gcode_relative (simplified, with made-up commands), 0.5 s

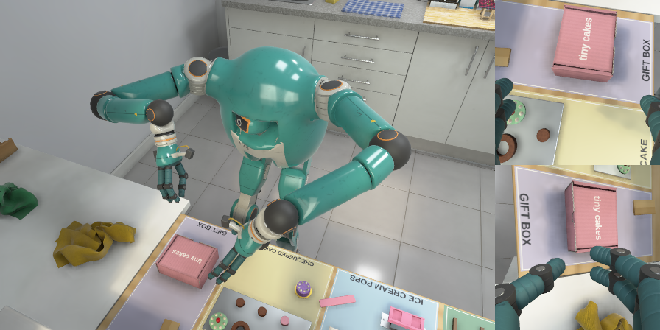R 490 -96 166, 41 32 -85, 90 1 44, 24, tips 0 -21 145, 12 20 146, -12 20 146. L 595 111 138, 7 -58 -81, -99 -11 -1, 126, tips 0 73 146, 12 -71 147, -12 -71 146. Base. Camera 1040 400 931, -66 -32 -68, -40 91 -4

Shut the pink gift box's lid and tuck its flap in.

T1 G91 G1 X-0.7 Y-0.8 Z2.4 A0.0 B0.0 C0.0 S24.0
T2 G91 G1 X-0.3 Y0.6 Z2.1 A0.2 B-0.1 C0.2 S126.1
